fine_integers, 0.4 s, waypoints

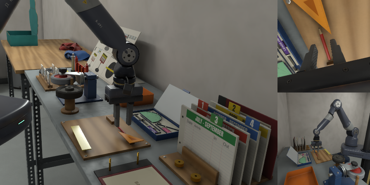R 434 250 38, 0 0 -100, -73 -68 0, 30. Base. Camera 720 -579 426, -26 91 -31, 95 29 5
43437,25027,3772,28789,-12553,1,2986,0,0,0

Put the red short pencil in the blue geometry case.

43622,24951,1465,28799,-12550,48,1825,-38,-25,0
